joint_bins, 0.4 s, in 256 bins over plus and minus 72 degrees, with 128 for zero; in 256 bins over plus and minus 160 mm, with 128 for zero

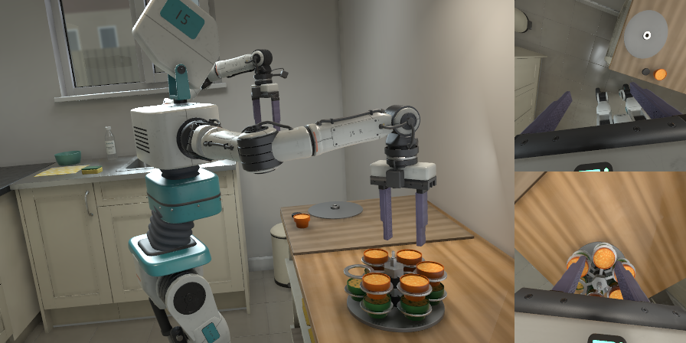R joints 69 95 -63 76 90 -96 -38, 325 -666 994, 0 -1 -100, 33 -94 2, 64. L joints 126 27 -99 91 -58 98 -116, 428 104 1166, 0 0 -100, 0 -100 0, 128. Torso joints 385. Base. Camera -367 -1338 1373, 44 87 -22, 88 -47 -8

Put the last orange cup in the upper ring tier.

125 132 129 164 133 131 161 128 128 128 128 128 128 128 128 255 128 128 128 128
